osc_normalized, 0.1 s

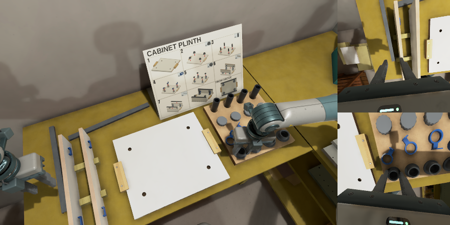R 431 -263 42, 0 0 -100, -34 -94 0, 40. L 532 422 170, 0 0 -100, 0 -100 0, 44. Base. Camera 245 114 817, 50 -19 -84, -37 -93 -1

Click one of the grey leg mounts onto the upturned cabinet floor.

[0.000, 0.000, 0.000, 0.000, 0.000, 0.000, 1.00, 0.000, 0.000, 0.000, 0.000, 0.000, 0.000, 0.31, 0.000, 0.000, 0.000]
